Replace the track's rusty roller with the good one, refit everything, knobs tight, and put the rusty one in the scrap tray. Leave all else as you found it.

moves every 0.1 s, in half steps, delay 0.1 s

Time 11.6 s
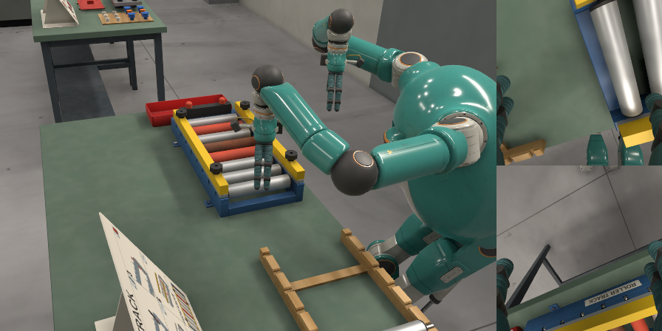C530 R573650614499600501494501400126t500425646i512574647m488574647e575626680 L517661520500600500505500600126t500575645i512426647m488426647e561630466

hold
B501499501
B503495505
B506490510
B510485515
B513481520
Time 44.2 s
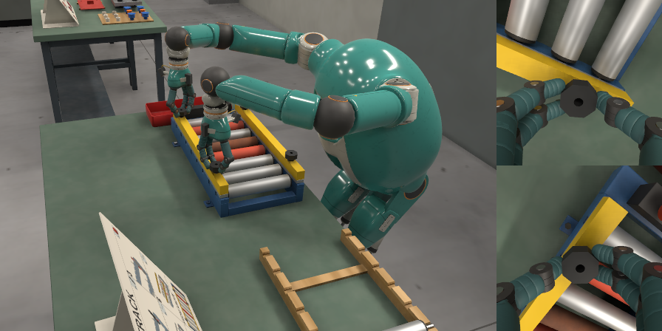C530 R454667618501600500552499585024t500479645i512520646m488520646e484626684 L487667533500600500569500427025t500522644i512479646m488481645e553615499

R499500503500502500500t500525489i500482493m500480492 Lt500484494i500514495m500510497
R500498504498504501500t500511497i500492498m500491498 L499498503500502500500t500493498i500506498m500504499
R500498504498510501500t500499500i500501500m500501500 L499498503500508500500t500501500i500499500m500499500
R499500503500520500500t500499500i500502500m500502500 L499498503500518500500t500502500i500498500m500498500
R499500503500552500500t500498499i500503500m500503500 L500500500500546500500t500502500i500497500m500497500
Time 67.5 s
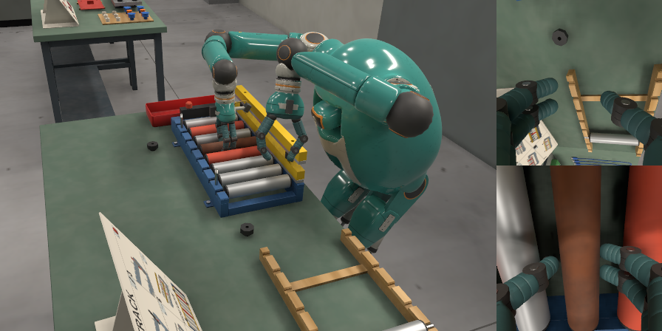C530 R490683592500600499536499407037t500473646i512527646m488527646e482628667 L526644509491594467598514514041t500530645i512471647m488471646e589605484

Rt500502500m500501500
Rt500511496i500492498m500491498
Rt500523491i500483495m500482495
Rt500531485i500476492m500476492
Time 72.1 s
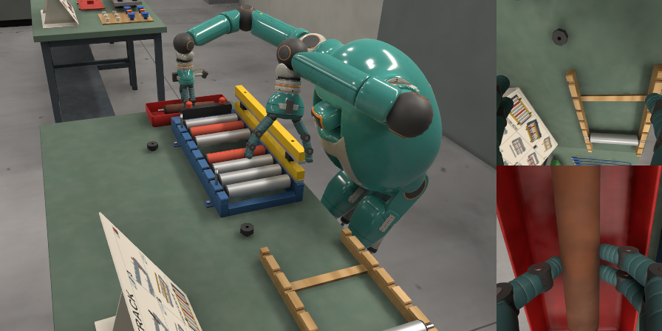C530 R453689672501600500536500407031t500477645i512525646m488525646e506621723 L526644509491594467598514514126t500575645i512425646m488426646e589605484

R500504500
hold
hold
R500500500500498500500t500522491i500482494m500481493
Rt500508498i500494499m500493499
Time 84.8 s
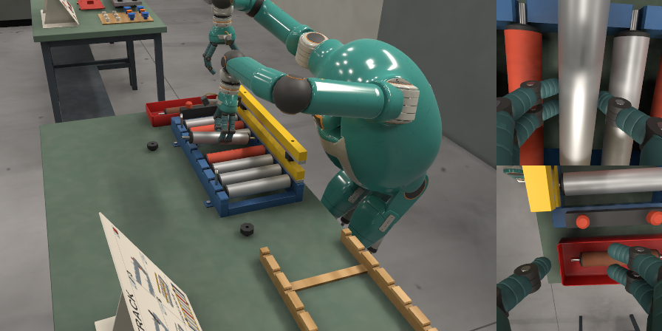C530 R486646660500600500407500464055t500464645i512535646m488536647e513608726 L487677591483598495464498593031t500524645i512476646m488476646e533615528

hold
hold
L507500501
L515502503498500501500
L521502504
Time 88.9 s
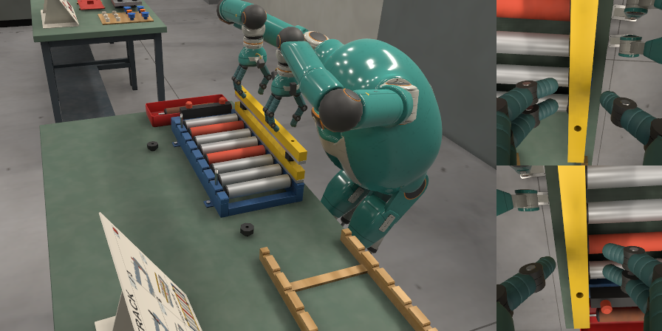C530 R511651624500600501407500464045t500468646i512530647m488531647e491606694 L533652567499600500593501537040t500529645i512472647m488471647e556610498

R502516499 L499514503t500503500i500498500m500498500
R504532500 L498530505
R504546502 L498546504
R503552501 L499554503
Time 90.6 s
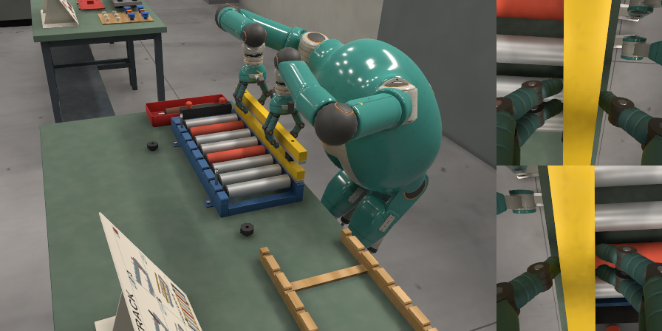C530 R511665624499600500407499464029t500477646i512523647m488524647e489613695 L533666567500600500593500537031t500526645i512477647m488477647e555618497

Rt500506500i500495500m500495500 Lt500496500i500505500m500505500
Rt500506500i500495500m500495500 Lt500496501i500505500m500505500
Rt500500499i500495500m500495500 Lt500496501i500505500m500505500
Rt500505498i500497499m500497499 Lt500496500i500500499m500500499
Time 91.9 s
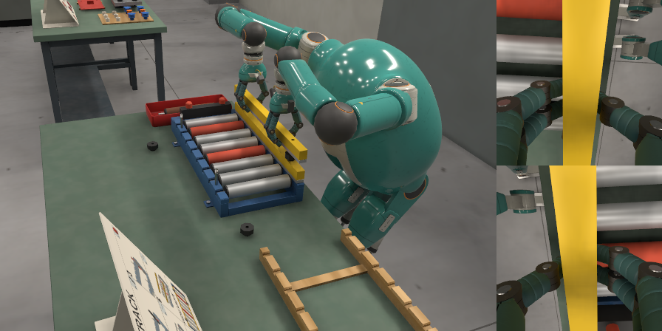C530 R511663624500600500407500464016t500484645i512517646m488517646e490612695 L532664567500600499593500537016t500517645i512484646m488484646e555618497

R443482477 L442484478502502499500
R420496467 L416496469e493508504
R406508464e488512475 L404508465e487508510
R403514463e488512470 L401512464e484512512
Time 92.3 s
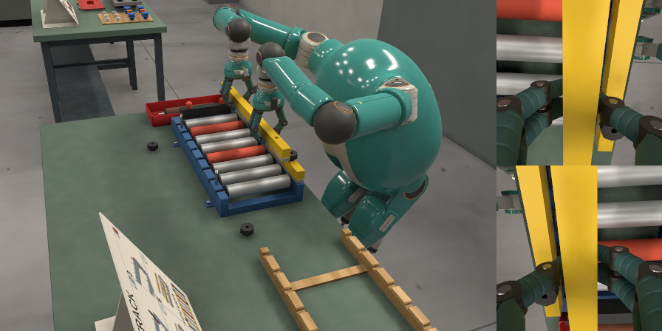C530 R494661618500600500407500464016t500484645i512517646m488517646e488614691 L516662561501600500593499536016t500517645i512484646m488484646e553619498

R403514463e487516464 L401514464499502503500e478516517
R405516462501502502500e485518458 L401514464e475514521
R409514464e487514457 L407514465e472508527
R429510471e492510465 L428510474e478508522
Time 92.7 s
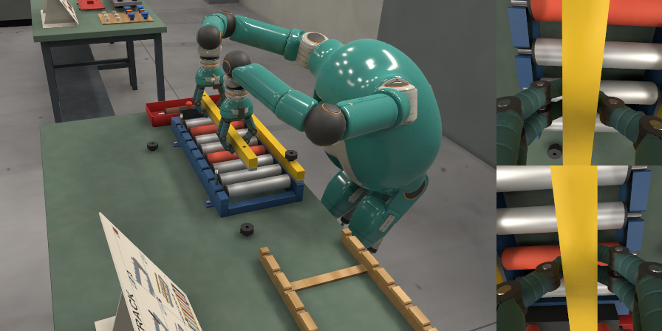C530 R476664611501600501406501465016t500484645i512517646m488517646e486616685 L497665554501600500593499536016t500517645i512484646m488484646e550621501

R452506481e496506477 L452506484e486502515
R478502489e499500489 L477502492
Re500498496
R502498499
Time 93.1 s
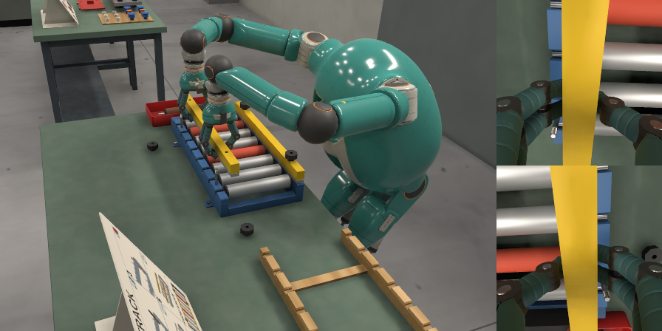C530 R467665608500600501406501465016t500484645i512517646m488517646e484618679 L488666550500600500593500536016t500517645i512484646m488484646e546622505

hold
R499498498 L498498501
R489498493 L486498496
R479498487 L476500490
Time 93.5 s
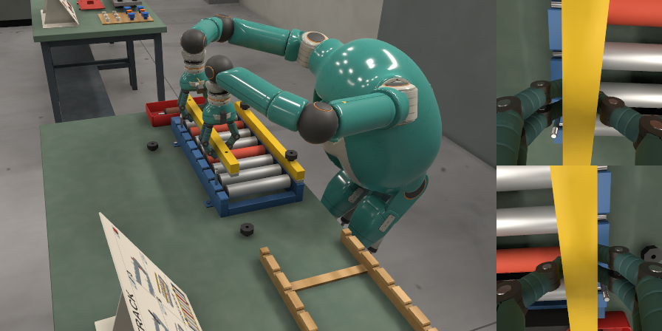C530 R467665607500600501406500465016t500484645i512517646m488517646e484618679 L488666550500600500593500536016t500517645i512484646m488484646e546622505

R473498485 L471500489502502499500
R474498487 L472500491
R482500492 L481500495
R491502496 L493500499
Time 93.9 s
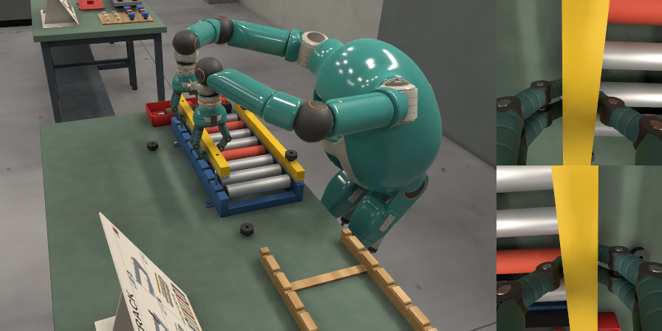C530 R461665605500600501406500465016t500484645i512517646m488517646e483619675 L482667547501600501594499535016t500517645i512484646m488484646e544622508

R499504498 L498502501499500503500
R501504497 L499504503
R501506497 L499506503
R502508499 L501508502
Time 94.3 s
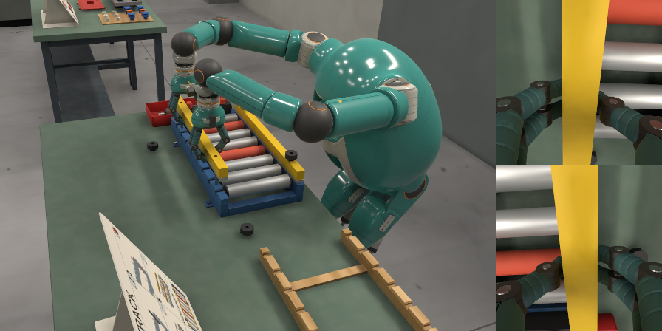C530 R460667605500600501406500465016t500484645i512517646m488517646e483619674 L481668547500600500594500535016t500517645i512484646m488484646e544623508

R502508499 L501508502
R502506499 L501508502
hold
hold
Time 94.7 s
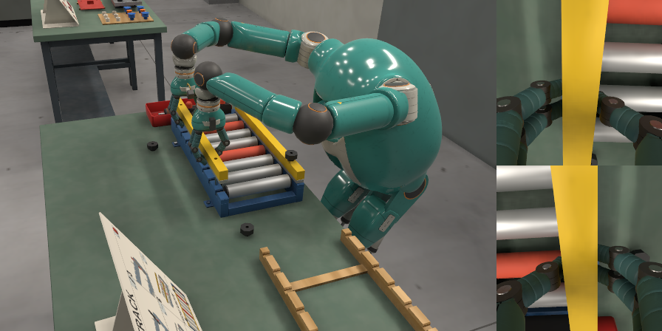C530 R460669605500600500406500465016t500484645i512517646m488517646e483620674 L481670547499600500594500535016t500517645i512484646m488484646e544624508

hold
R502504499 L501504502
R502508499 L501508502
R502512499 L501512502
R502510499 L499510503
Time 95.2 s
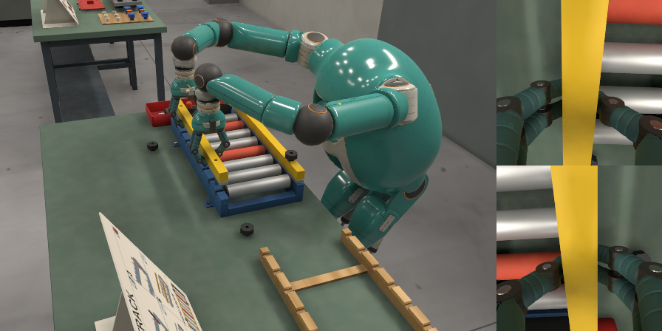C530 R460670605500600500406500465016t500484645i512517646m488517646e483621675 L481671547499600500594500535016t500517645i512484646m488484646e544624507

R502506499
hold
L501498502
Rt500522489i500481492m500482492
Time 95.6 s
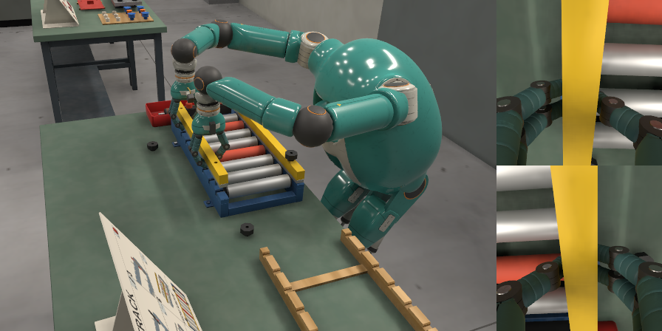C530 R460671605500600501406500465016t500484645i512517646m488517646e483622675 L481672547500600500594500535016t500517645i512484646m488484646e544625507

R502498499 L501500502
R502508499 L499508503
R502520499 L499520503
R502528499 L501528502
R503528498 L501528502
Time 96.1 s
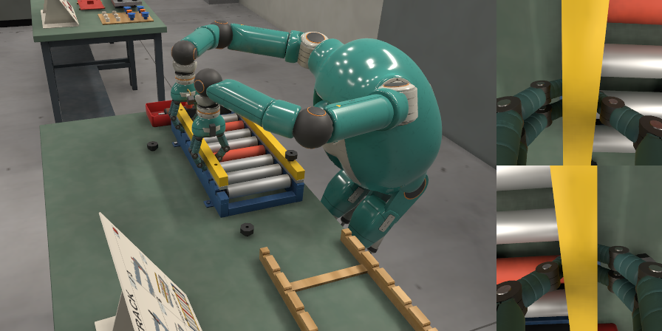C530 R460674605500600501406500465016t500484645i512517646m488517646e483623675 L481675547500600500594500535016t500517645i512484646m488484646e544626507

R503524498 L501522502
R503518501 L501516502
L499508503
R502502499 L499502503
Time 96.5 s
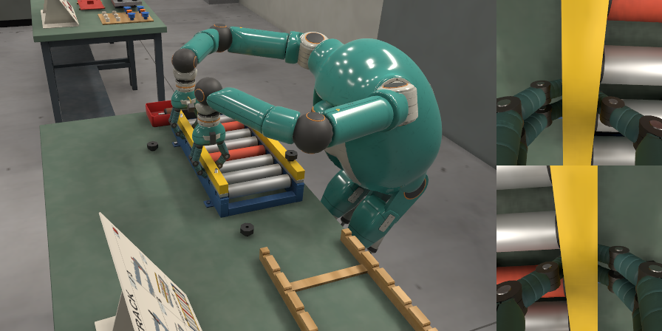C530 R460679605500600501406500465016t500484645i512517646m488517646e483626675 L481680547500600500594500535016t500517645i512484646m488484646e544629507

hold
hold
Rt500512496i500490497m500491497 L501502502t500489496i500510497m500509497
R502502499500498500500t500501500i500499500m500499500 L501502502502498499500t500501500i500501500m500501500
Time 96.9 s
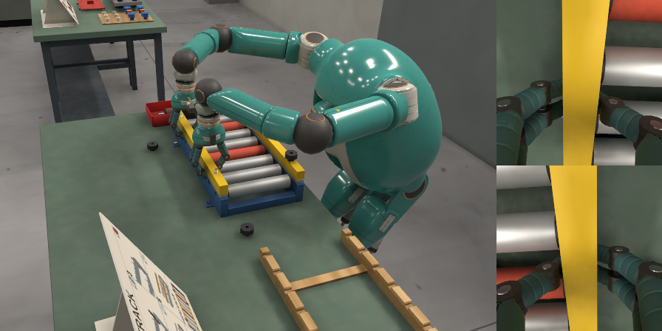C530 R460680605499600500406500465016t500484645i512517646m488517646e483626675 L481680547499600500594501535016t500517645i512484646m488484646e544629507

Rt500499500i500501500m500501500 L501502502502500499500t500501500i500499500m500499500
R502502499500502500500t500498500i500503500m500503500 L501502502t500502500i500497500m500497500
R503500501t500497500i500503500m500504500 Lt500503500i500496500m500497500
R501500502502498499500t500491500i500508500m500508500 L500500500t500508500i500491500m500491500
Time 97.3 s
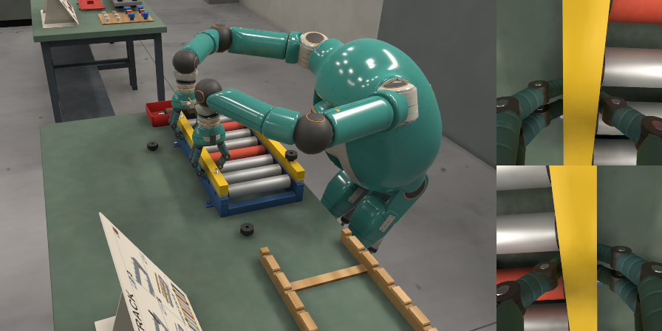C530 R460680604499600500406499465022t500481646i512520647m488520647e483626675 L481681548500600501594500535022t500521645i512481647m488481647e544629507

Rt500484500i500515500m500515500 Lt500516500i500484500m500484500
R500496500500502500500t500486500 L500496500t500513500
R500480500m500508500e502482503 L500476500
R498462501500500500500 L501452497497498499500
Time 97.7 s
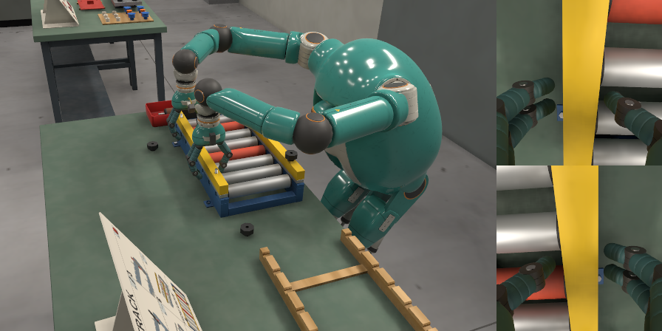C530 R460678604500600501406500465051t500465646i512534647m488534647e483624675 L481679548500600501594500535052t500535645i512466647m488466647e544629507

R497436499500492500500 L506428490497484499500
R491420500499480498500 L512416477500466500500
R470438503500454500500 L530444447500442500500
R447472504500428500500 L547480416499424498500
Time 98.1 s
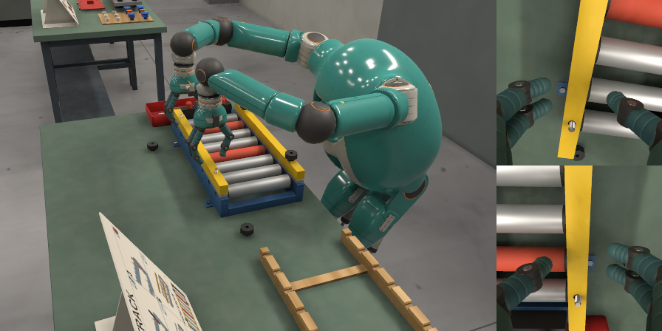C530 R457664605500600500414500449053t500465646i512535647m488535647e483619673 L485664542499600500582500558053t500536645i512465647m488465647e547621504

R436492501500418500500 L553500403499418498500
R433498503500416500500 L555500402500416500500
R434502505501416502500e499496466 L556500404500414500500
R437504506501414502500 L554500405499414498500
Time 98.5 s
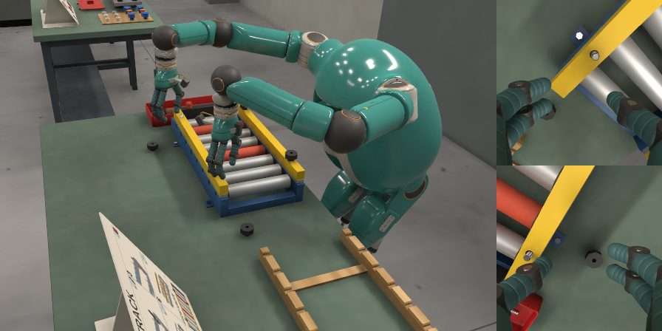C530 R445663606500600499453500412053t500465646i512535647m488535647e483620669 L495664523500600500539500592053t500536645i512465647m488465647e559621493

R440514504501414502500 L554506408499414498500
R447532504500416500500 L550520414500414500500
R463554503500422500500 L535548436500414500500
R479574503501432502500 L522576462499420498500
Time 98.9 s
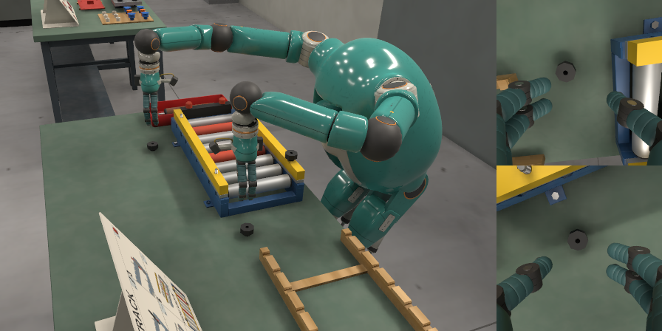C530 R433667607501600499514499401053t500465646i512535647m488535647e483621661 L506667504500600500475500597054t500536645i512465647m488465647e576620484

R490572503501450502500 L511578482499438498500e514518492
R497550499500468500500 L502558496500460500500
R502524499 L501530502498480501500
R502506499498496501500 L500510500
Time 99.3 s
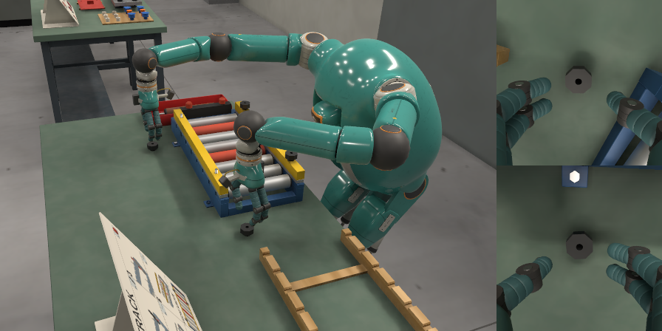C530 R431681607500600500546500411053t500465646i512535647m488535647e482629660 L508682501500600500438500578054t500536645i512465647m488465647e580624482

L500502500500500500500
hold
R500502500 L500504500
R501520502e499502503 L502520499
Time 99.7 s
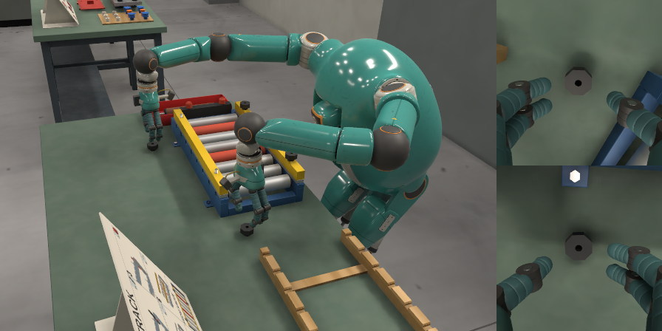C530 R431681607500600500546500411053t500464646i512535647m488535647e482629661 L508682501500600500437500578054t500536645i512465647m488465647e580624482

R502540503500502500500 L502538499500498500500
R502548503 L499546498
R500544500 L500546500
R500526500 L498526501
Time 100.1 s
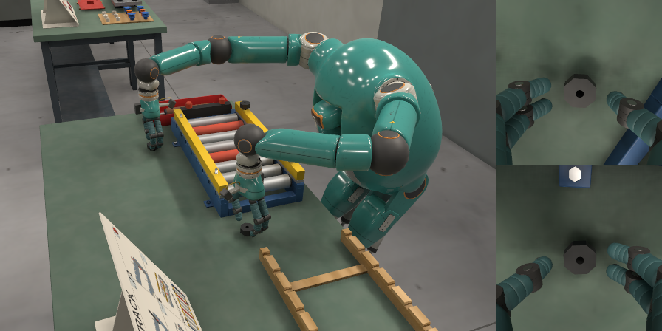C530 R431689607500600500545500411053t500464646i512535647m488535647e482632662 L508690500500600500437500577054t500536645i512465647m488465647e580627482

R500508500 L500508500
hold
hold
Rt500509500i500491500m500492500 L500500500t500492500i500508500m500508500
Rt500513500i500488500m500488500 Lt500488500i500512500m500512500
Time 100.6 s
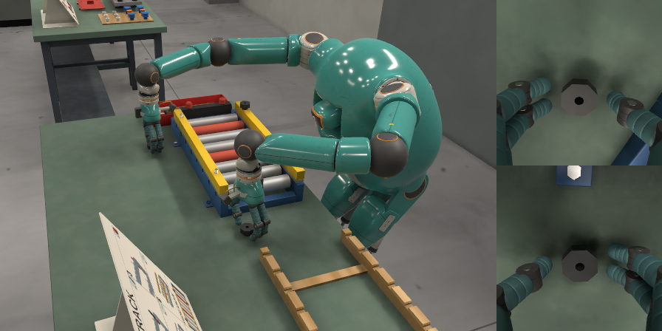C530 R431691607500600500545500411053t500465646i512535647m488535647e482634662 L508692500500600500437500577054t500536645i512465647m488465647e580628482

Rt500513500i500488500m500488500 Lt500488500i500512500m500512500
Rt500513500i500487500m500488500 Lt500488500i500512500m500512500
Rt500507500i500489500m500489500 Lt500497500i500502500m500502500
Rt500504498i500498499m500498499 Lt500497499i500503499m500502499
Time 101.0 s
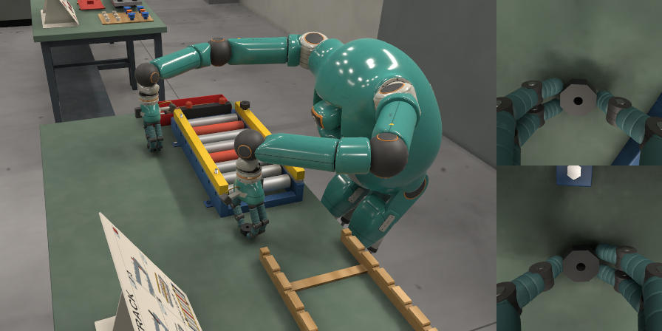C530 R431691607500600500545500411027t500478647i512522648m488522647e482634662 L508692500500600500437500577028t500523646i512477647m488478647e580628482

Rt500509496i500496497m500496497 Lt500492497i500506498m500505498
Rt500514494i500493496m500493496 Lt500489496i500509497m500508497
Ri500490497m500491497
Rm500490497 Lt500489496i500511497m500509497
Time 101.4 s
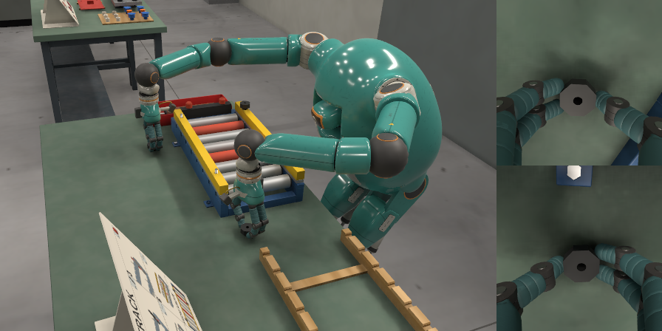C530 R431692607500600500545500411026t500479645i512523647m488523646e482634662 L508692500500600500437500577027t500522645i512478647m488479646e580628482

Lm500509498
Li500510497
hold
R500494500 L500488500500494500500
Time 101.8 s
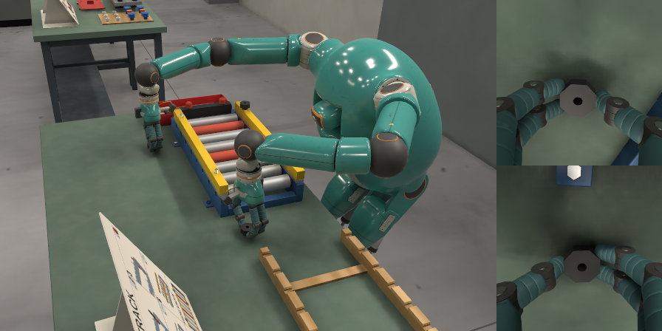C530 R431692607500600500545500411026t500479645i512523647m488523646e482634662 L508692500500600500437500577026t500522645i512478647m488479646e580628482

R500484500 L500468500500484500500
R500464500500490500500 L500446500500462500500
R500444500500472500500 L500430500500434500500
R499432498500458500500 L499422498500416500500
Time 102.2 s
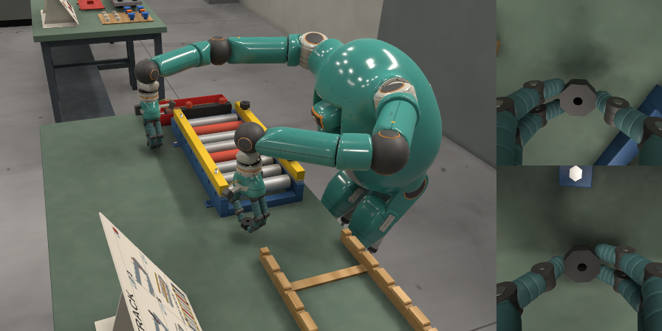C530 R431688607500600500548500412026t500479645i512523647m488523646e482632662 L508686500500600500426500567026t500522645i512478647m488479646e580626482

R497428499500452500500 L500418500499408498500
R500426500500450500500 L498422501499408498500
R500424500502450499500 L494426506500408500500
R506428503502448499500e502480487 L489434513500408500500e484466512
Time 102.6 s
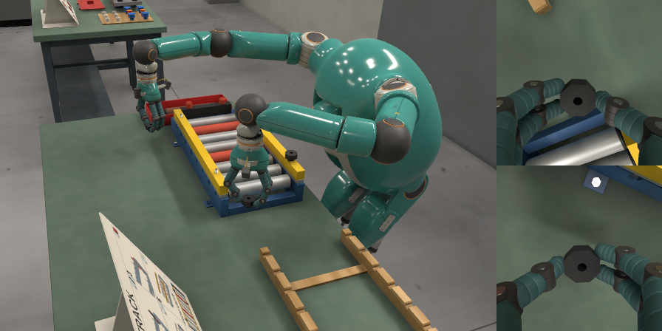C530 R431672607500600499575500434026t500479645i512523647m488523646e483625661 L508668500500600500400500507026t500522645i512478647m488479646e580620483

R515436506500442500500e503464510 L483444523499408498500
R525448511500438500500e503456526 L473458538499408498500
R537456516500438500500 L463474553499408498500
R547470517500436500500 L455484562498408501500
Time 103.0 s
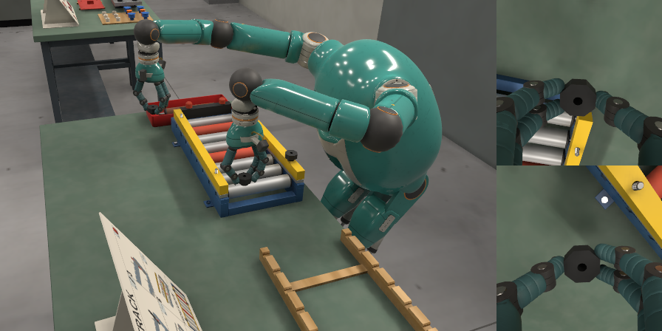C530 R435658609500600500596500472026t500479645i512523647m488523646e483617662 L504656506500600500419500441026t500522645i512478647m488479646e574614486

R554490522501436497500 L450500570498408501500
R559494524501438497500 L447498573498410501500
R562496525499440498500 L447500576500408500500
R553500521499450498500 L453500568500416500500
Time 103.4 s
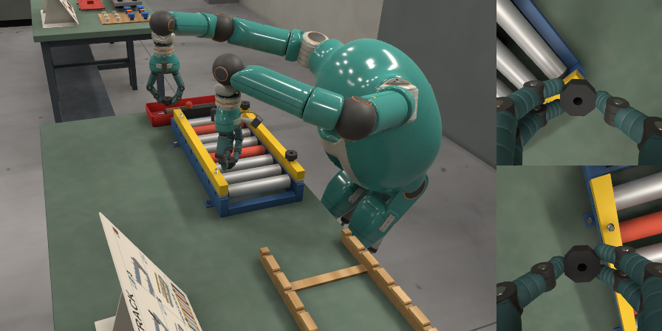C530 R448654614500600500597500525026t500479645i512523647m488523646e484616677 L492654522500600500483500401026t500522645i512478647m488479646e558612496

R537500513499462498500 L462500554500432500500e458490540
R522500506500478500500 L475500533501456502500e477490524
L490500515
L499502503500496500500
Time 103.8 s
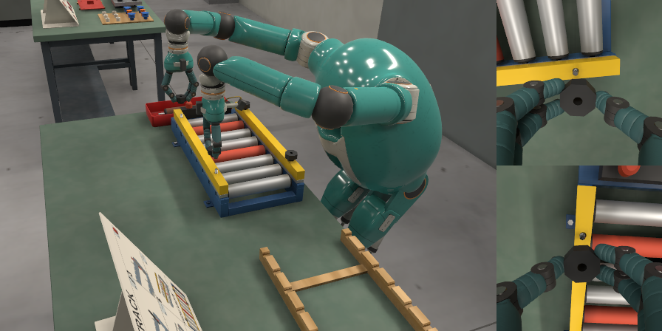C530 R455654616499600500588501548026t500479645i512523647m488523646e485617682 L485654533500600500526500404026t500522645i512478647m488479646e552611502

hold
R500500500501500497500
L500500500
R500500500500500500500
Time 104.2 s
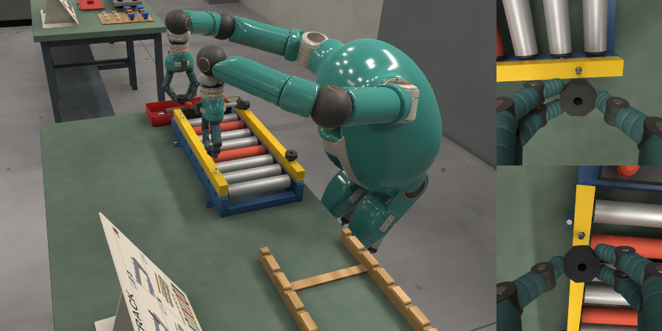C530 R455654616500600500588500548026t500479645i512523647m488523646e485617681 L485654533500600500527500404026t500522645i512478647m488479646e552610502

R499506503 L503508501
R497520506 L504520502
R496530509i500489496 L505532502
R496534509e503508517 L505538502
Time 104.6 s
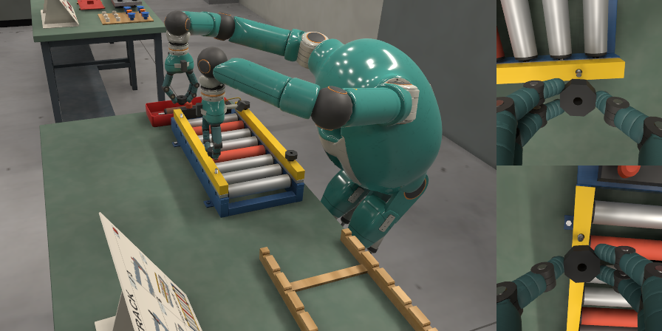C530 R455656617500600500588500548026t500479645i512523647m488523646e485618682 L486656533500600500527500404026t500522645i512478647m488479646e552611502

R498530508 L505534502
R500522504 L503524501
R500518500 L500516500
R500516500 L500516500
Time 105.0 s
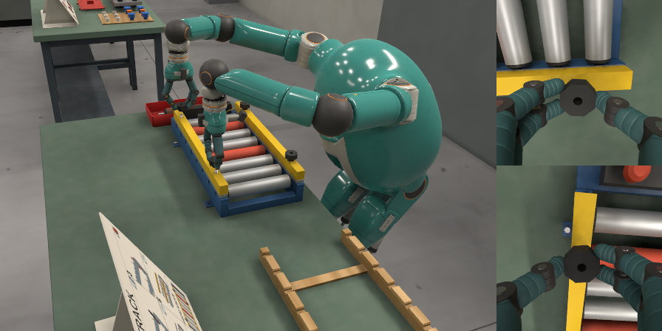C530 R454662618500600500588500548026t500479645i512522646m488522646e485620684 L487663533500600500527500404026t500522645i512478647m488479646e552615500

R500514500 L500516500
R500514500 L502514499
R500512500 L502516499
L502516499
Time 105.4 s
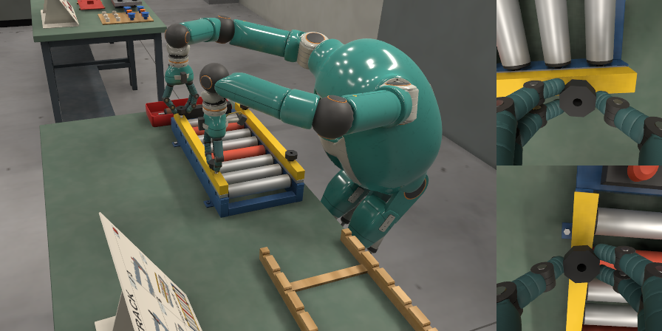C530 R454666618500600500588500548026t500479645i512522646m488522646e485621685 L486665533500600500527500404026t500521644i512478646m488479646e553616500

hold
Ri500491498
hold
L502510499
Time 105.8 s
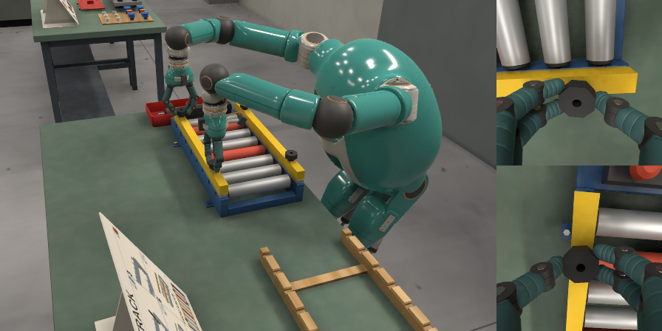C530 R454666618500600500588500548026t500479645i512521646m488522646e485622685 L486666533500600500527500404026t500521644i512478646m488479646e553616500

L502504499
L502498499
L503494498
hold
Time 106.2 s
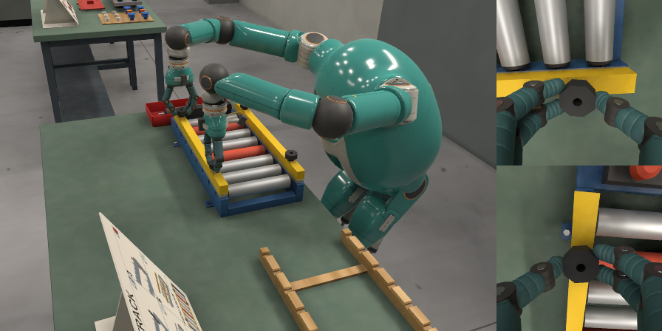C530 R454666618500600500588500548026t500479645i512521646m488522646e485622685 L487666533500600500527500404026t500522644i512478646m488479646e552616500

L503502501
L503512501
L503516501
L502512499
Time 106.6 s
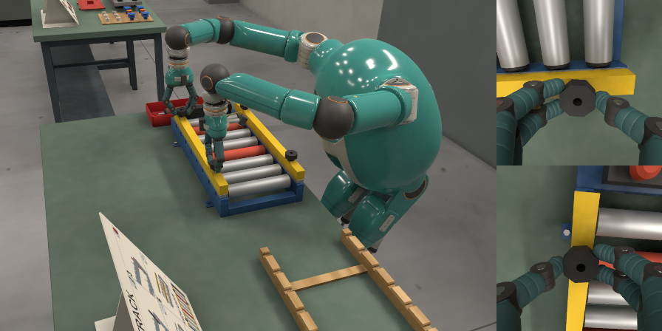C530 R454666618500600500588500548026t500479645i512521646m488522646e485622685 L487666533500600500527500404026t500522645i512478646m488479646e553616499

hold
hold
R500500500500502500500t500521492i500485495m500485495 L502504499500502500500t500481493i500515495m500514495
R500502500500512500500t500530485i500477491m500477491 L502504499500510500500t500471487i500523491m500522491
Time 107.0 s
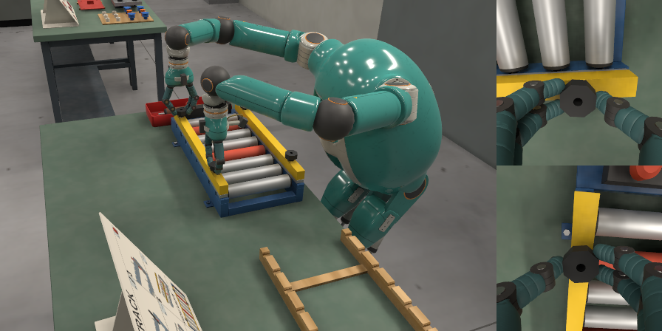C530 R454666618500600500588500548026t500479645i512521646m488522646e485622685 L487667533500600500526500404026t500522645i512478646m488479646e553616499

R501502502500548500500t500531484i500476490m500476491 L502504499500548500500t500470486i500524491m500523491
R501502502500586500500 L500504500499588498500
R501502502500604500500e502490503 L500504500499606498500
R501502502500608500500 L502504499500610500500m500523491
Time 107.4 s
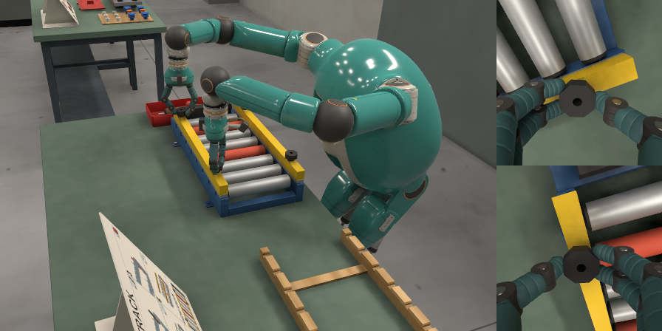C530 R454666619500600500600500505024t500480645i512521646m488521646e485622685 L487667533500600500483500402024t500521645i512479646m488480646e553617499

R503500501500608500500 L502504499500610500500
R503500501500608500500 L502504499500608500500
R503502501501608502500 L502504499500608500500e500500500
R504502500501608502500 L502504499500610500500
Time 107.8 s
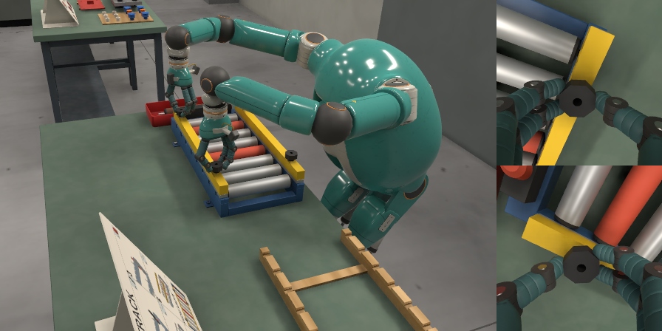C530 R454666619500600500565500424024t500480645i512521646m488521646e485620686 L487667533500600501412500453024t500521645i512479646m488480646e553619499

R504500500500608500500e502494503 L502504499500610500500
R503500498500608500500 L502504499500610500500
R503502498500608500500e501490497 L502504499500612500500
R503502498500608500500 L503504498500610500500
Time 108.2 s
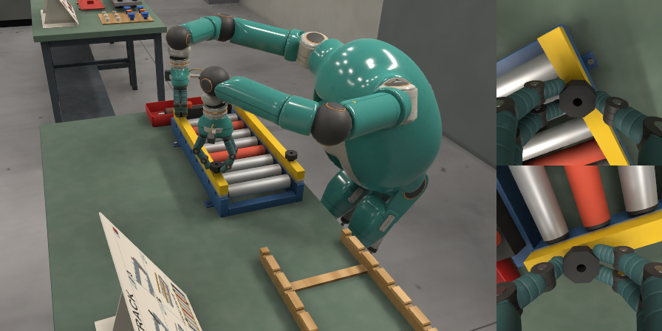C530 R455666619500600500489500401024t500480645i512521646m488521646e485619686 L487667534500600501406500533024t500521645i512479646m488480646e552620499

R502502496500608500500 L503504498500610500500
R502502496500608500500 L502504496500610500500
R501502497500608500500e500490496 L501504497500608500500
R501502497500610500500 L501504497500610500500
